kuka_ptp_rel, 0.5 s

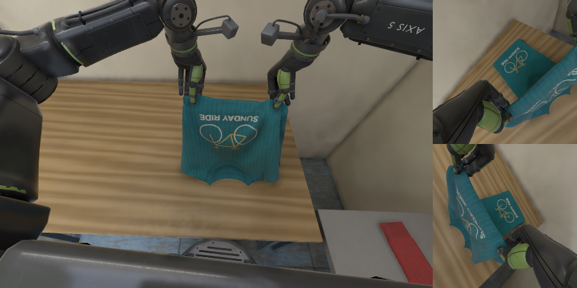R joints 112 35 -102 95 -79 79 -146, 464 -127 303, -38 -18 -91, 82 39 -42, 0, tips 27 50 120, 18 63 126, 5 51 124, -12 50 122, -27 52 109. L joints 96 31 -82 92 85 -94 55, 478 103 294, -42 5 -91, -90 9 42, 2, tips 13 -31 123, 21 -48 125, 3 -49 126, -13 -48 122, -28 -49 110. Torso joints 468. Base. Head 6 54. Camera 87 5 627, 58 6 -81, 10 -100 0

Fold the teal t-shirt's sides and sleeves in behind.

R: PTP_REL {A1 1.10, A2 1.36, A3 0.22, A4 3.17, A5 -0.18, A6 0.10, A7 1.85}
L: PTP_REL {A1 0.59, A2 0.92, A3 0.37, A4 3.11, A5 0.27, A6 -0.57, A7 2.14}
L: GRIP(0.3)
SET_base({forward 60.3, left 6.6, turn_left 0.10})
